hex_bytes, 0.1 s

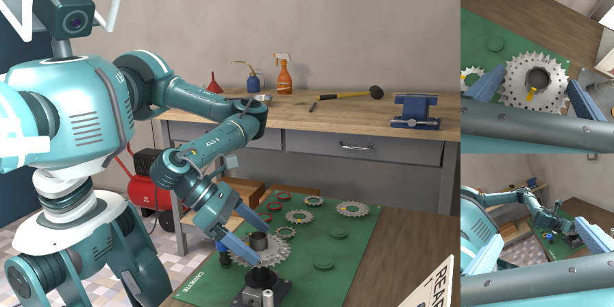R -297 146 554, 73 19 66, 66 6 -75, 110. L 19 413 672, 72 67 -17, -23 0 -97, 95. Base. Camera 536, -3 33 94, 100 7 0

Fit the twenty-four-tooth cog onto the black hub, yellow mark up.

80080080080080080000080D8017F480080080036E800800800
